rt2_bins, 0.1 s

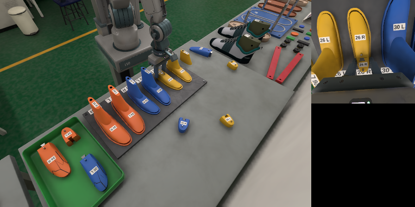R 359 23 22, 0 0 -100, 15 -99 0, 38. Base. Camera 830 -324 563, -49 33 -81, 57 82 -1

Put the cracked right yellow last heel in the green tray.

0 128 128 129 128 128 128 191 128 128 128
